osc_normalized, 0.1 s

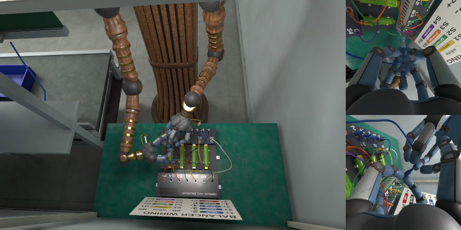R 623 30 231, -27 94 -21, 78 34 53, 4, tips 0 -11 161, 116 0 177, 1 13 162, -116 0 177. L 591 41 271, 63 -39 -67, 54 84 1, 34, tips 0 27 179, 27 0 179, 0 -27 179, -26 0 179. Base. Camera 931 175 1466, -39 -11 -92, -4 99 -10

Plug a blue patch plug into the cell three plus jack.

[0.002, -0.001, -0.001, 0.000, 0.000, 0.000, 1.00, 0.000, 0.000, 0.000, 0.000, 0.000, 0.000, 0.000, 0.000, 0.000, 0.000, 0.000, 0.000, 0.022, -0.017, -0.026, 0.000, 0.000, 0.000, 0.65, 0.000, 0.000, 0.000, 0.000, 0.000, 0.000, 0.000, 0.000, 0.000, 0.000, 0.000, 0.000, 0.000, 0.000, 0.000]
